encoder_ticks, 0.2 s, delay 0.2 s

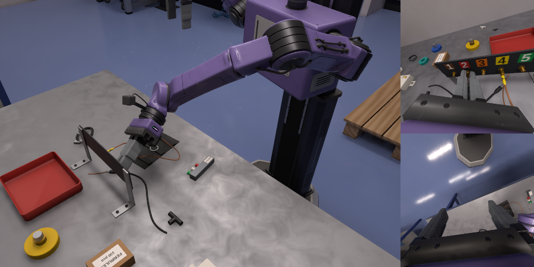R joints 154 42 61 107 97 118 -165, 392 -161 282, 0 0 -100, 0 100 0, 94. L joints 117 8 40 79 -102 -75 -73, 721 166 80, 79 43 -44, 23 -87 -44, 8. Torso joints 666. Base. Camera 826 745 623, -38 -68 -63, -87 49 -1
3799,2522,2739,3261,3157,3390,174,94,3375,2141,2500,2949,888,1199,1223,8,666,0,0,2048

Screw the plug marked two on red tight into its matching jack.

3798,2519,2740,3258,3158,3390,174,94,3247,1931,2358,2746,972,907,839,0,665,0,0,2048
